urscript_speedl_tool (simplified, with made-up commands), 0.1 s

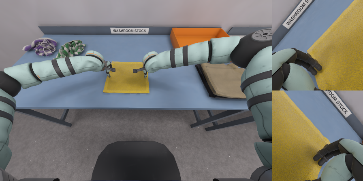R 59 450 409, 0 100 0, 0 0 100, 42, tips 13 12 104, 18 67 106, 3 67 105. L -172 450 416, 0 100 0, -1 0 -100, 42, tips 13 -12 104, 18 -66 105, 3 -67 105. Base. Head 0 46. Camera 1274, 0 85 52, 100 0 0

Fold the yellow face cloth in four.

right: speedl(in_tool([0.003, 0.001, 0.028, 0.00, 0.00, 0.00]), a=5)
right: rq_move(122)
right: set_thumb([0.000, 0.000, 0.000])
right: set_index([0.000, 0.000, 0.000])
right: set_middle([0.000, 0.000, 0.000])
left: speedl(in_tool([-0.002, 0.000, 0.034, 0.00, 0.00, 0.00]), a=5)
left: rq_move(120)
left: set_thumb([0.000, 0.000, 0.000])
left: set_index([0.000, 0.000, 0.000])
left: set_middle([0.000, 0.000, 0.000])
set_base([0.000, 0.000, 0.00])
set_head([0.00, 0.00])
